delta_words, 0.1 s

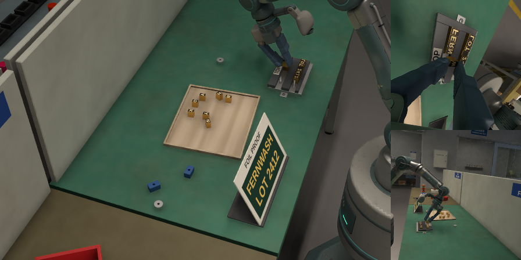R 264 1158 1476, 45 88 -18, 82 -48 -32, 16. Base. Camera 1225, -2 70 71, 100 3 0

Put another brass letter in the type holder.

R down 3 away 1 tipaway 0 close 7
